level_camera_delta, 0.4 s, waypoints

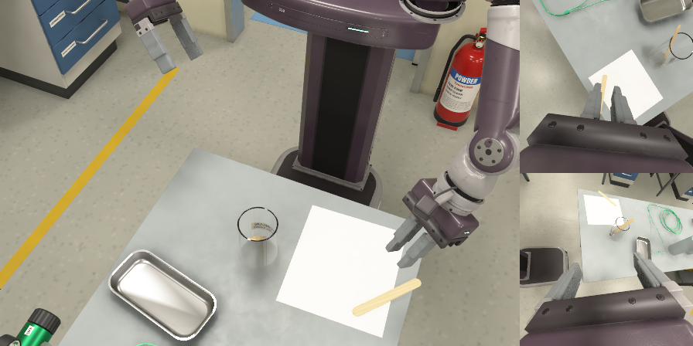R -150 606 747, 46 71 -53, -36 -40 -85, 94. L 218 711 398, -42 88 -20, -43 0 90, 21. Camera 893, -1 79 62, 100 1 0

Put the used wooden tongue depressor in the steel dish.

R500586500500500500500 L500585501
